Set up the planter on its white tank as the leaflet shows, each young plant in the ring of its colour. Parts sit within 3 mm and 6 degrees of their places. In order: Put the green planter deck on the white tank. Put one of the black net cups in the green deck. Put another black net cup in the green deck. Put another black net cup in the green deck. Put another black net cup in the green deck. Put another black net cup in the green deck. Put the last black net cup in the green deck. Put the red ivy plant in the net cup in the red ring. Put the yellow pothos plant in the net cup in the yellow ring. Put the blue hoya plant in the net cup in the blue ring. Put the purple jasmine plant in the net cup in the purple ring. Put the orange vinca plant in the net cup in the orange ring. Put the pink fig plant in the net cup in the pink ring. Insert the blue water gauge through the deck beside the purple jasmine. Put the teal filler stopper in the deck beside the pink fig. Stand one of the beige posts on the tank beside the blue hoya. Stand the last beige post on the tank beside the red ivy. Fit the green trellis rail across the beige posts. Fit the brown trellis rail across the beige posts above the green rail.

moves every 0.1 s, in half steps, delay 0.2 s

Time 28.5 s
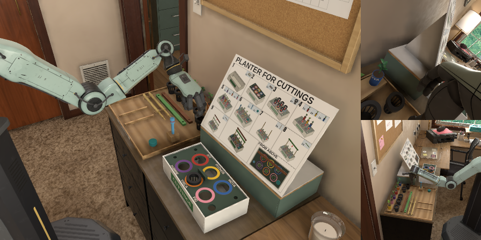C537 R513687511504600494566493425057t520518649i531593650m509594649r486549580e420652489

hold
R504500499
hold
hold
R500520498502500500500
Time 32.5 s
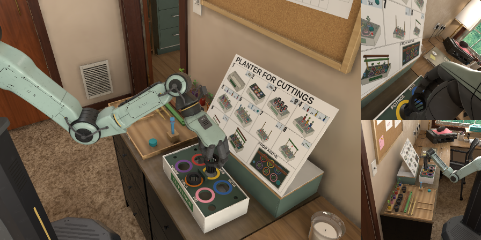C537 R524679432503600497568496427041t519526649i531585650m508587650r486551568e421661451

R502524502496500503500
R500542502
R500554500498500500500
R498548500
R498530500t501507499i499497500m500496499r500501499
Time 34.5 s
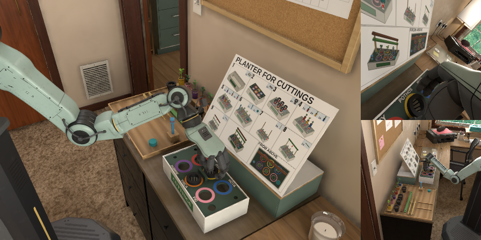C537 R524689432502600495568495427060t519515649i531593650m508594650r486548579e419662452

R477486576500496498500
R471488593498496498500t500501500
R469490602498496498500
R467490604500496500500
R467492604502496500500
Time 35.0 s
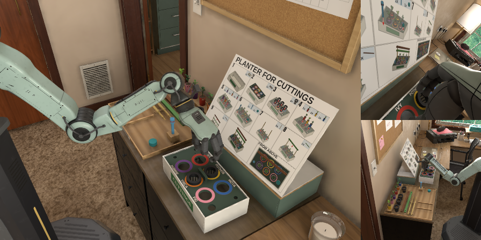C537 R518684451504600494570493429057t519518649i531593650m508594650r486548580e414665460

R467492604502496498500
R467490604500496498500
R469490604500496500500
R475494607500496500500
R488502607500496500500
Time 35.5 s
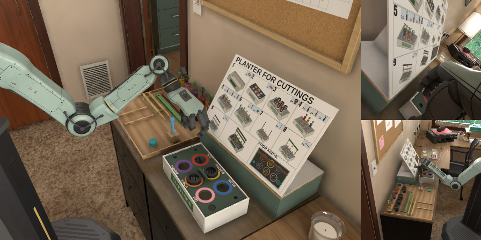C537 R509681479507600494572491432057t519518649i531593650m508594650r486548580e409666472

R502510607502494502500
R516514605503492504500
R529520601503492504500
R538524595505492503500
R540524589505494503500
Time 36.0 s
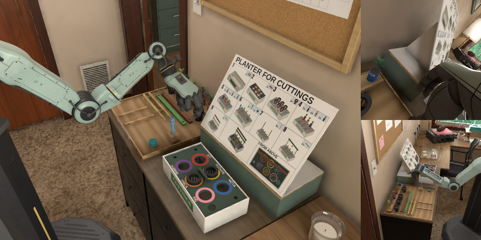C537 R509683509506600494576492435057t519518649i531593650m508594650r486548580e413658485

R536520578505494503500
R526514555504494501500
R517508532
hold
R502500502
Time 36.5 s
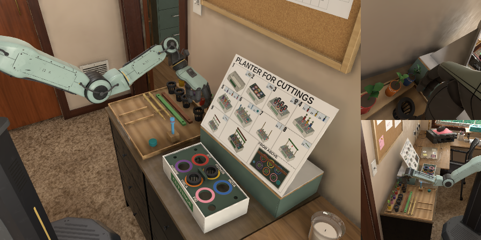C537 R517689529503600497579496439057t519518649i531593650m508594650r486548580e421647495

R500500500
R500500500
R500508500
R498526500
R498540500
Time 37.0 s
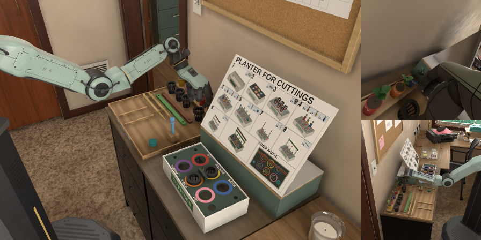C537 R518689530503600498579496439057t519518649i531593650m508594650r486548580e421647495

R500544500
R500534500t500503500i500497500m500497500
R500518500t500506500i500493500m500493500
Rt500509500i500494500m500495500
Rt500504500i500494500m500494500
